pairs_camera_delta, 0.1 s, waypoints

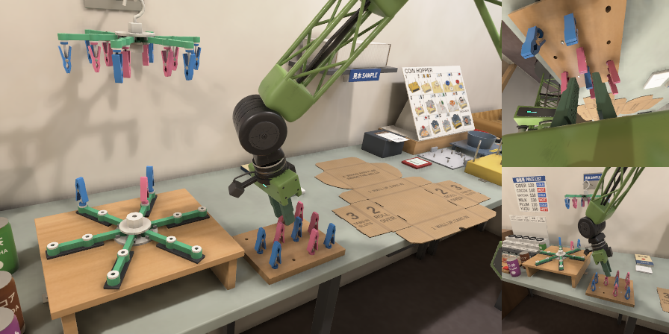R 75 114 796, 25 79 56, -53 -37 76, 25. Base. Camera 497, 7 -92 -40

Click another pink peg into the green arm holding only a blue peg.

position x=-2 y=+25 z=+10 | base forward=+0 left=+0 turn_left=+0.0
